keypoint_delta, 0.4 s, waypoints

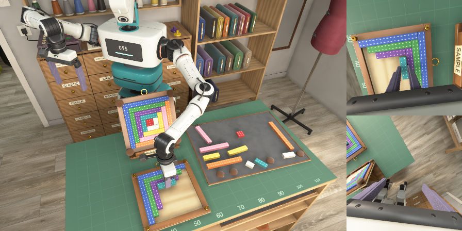R -459 595 858, 0 100 0, -93 0 36, 128. L -30 893 546, 1 100 0, -33 0 95, 23. Base. Camera 939, 0 68 74, 100 0 0

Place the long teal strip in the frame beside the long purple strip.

R500500500 L496509502506500478491500520 B500500500
